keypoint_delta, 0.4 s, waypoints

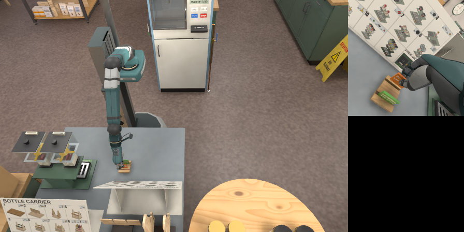R -374 1227 666, 1 100 0, -3 0 -100, 1, tips 15 39 124, 24 54 125, 7 54 125. Base. Camera 2067, -4 76 64, 100 5 0

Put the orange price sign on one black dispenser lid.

R491354540488498444489491453t501510497i499496499m500495498 B500500500
